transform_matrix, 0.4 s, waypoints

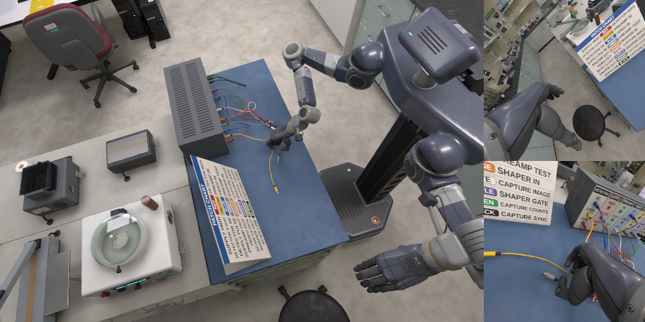R 444 -139 911, 12 23 -97, 89 -46 0, 9, tips 17 30 106, 18 65 107, 6 43 74, -10 40 66, -21 39 59. L 377 432 1260, 0 0 -100, -100 0 0, 96, tips 15 12 123, 21 -106 124, 4 -106 125, -13 -107 122, -28 -104 102. Base. Camera 639 438 1994, -2 -47 -88, -96 26 -12
right matrix: 0.446 0.887 0.118 0.444 0.856 -0.461 0.232 -0.139 0.260 -0.003 -0.966 0.911; gripper: 0.009; thumb: 0.017 0.030 0.106; index: 0.018 0.065 0.107; middle: 0.006 0.043 0.074; ring: -0.010 0.040 0.066; little: -0.021 0.039 0.059
left matrix: 0.000 -1.000 -0.002 0.377 -1.000 0.000 -0.001 0.432 0.001 0.002 -1.000 1.260; gripper: 0.096; thumb: 0.015 0.012 0.123; index: 0.021 -0.106 0.124; middle: 0.004 -0.106 0.125; ring: -0.013 -0.107 0.122; little: -0.028 -0.104 0.102
base: 0.000 0.000 0.000

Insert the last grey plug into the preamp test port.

right matrix: 0.455 0.881 0.128 0.446 0.851 -0.473 0.229 -0.135 0.262 0.005 -0.965 0.899; gripper: 0.011; thumb: 0.017 0.029 0.106; index: 0.018 0.066 0.107
left matrix: 0.000 -1.000 -0.002 0.377 -1.000 0.000 0.000 0.432 0.000 0.002 -1.000 1.260
